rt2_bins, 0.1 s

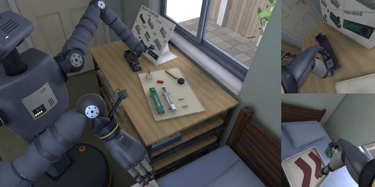R 610 -38 309, 0 0 -100, 100 0 0, 96, tips 15 -12 123, 21 106 124, 4 106 125, -13 107 122, -28 104 102. L 118 682 29, 1 1 -100, 82 -58 1, 49, tips 15 -16 124, 23 -81 125, 6 -79 125, -10 -40 63, -22 -39 56. Base. Camera 806 -273 880, -41 60 -69, 84 54 -3

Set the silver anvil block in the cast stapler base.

0 128 128 128 128 128 128 0 128 128 128 128 128 128 128 128 128 128 128 128 128 128 128 128 128 129 128 128 128 123 128 128 128 128 128 128 128 128 128 128 128 129 128 128 128 128 128 128
